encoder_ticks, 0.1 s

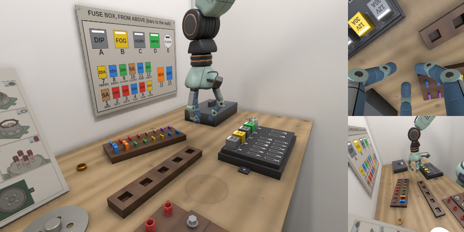R joints 26 24 105 3 45 -43, 418 -211 96, -1 -1 -100, 97 25 -2, 34, tips 0 -26 146, 21 12 146, -21 12 146. Torso joints 273. Base. Camera 241 308 282, 44 -84 -31, -89 -45 -4
2340,2319,3241,2088,2556,1563,34,0,-26,146,21,12,146,-21,12,146,273,0,0,2048

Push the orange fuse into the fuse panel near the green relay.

2280,2350,3177,2083,2584,1513,19,0,-22,145,14,8,144,-15,9,144,273,0,0,2048
